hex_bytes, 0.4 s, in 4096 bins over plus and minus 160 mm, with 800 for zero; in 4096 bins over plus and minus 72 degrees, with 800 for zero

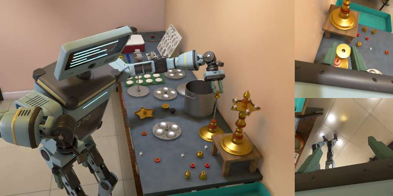R -266 787 724, 0 100 0, -54 0 -84, 110. L 404 855 1409, 17 65 -74, -98 1 -21, 32. Base. Camera 1169, 0 54 84, 100 0 0

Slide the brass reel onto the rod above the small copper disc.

80080080080080080000077F8048B17FF7B7802FF5800800800
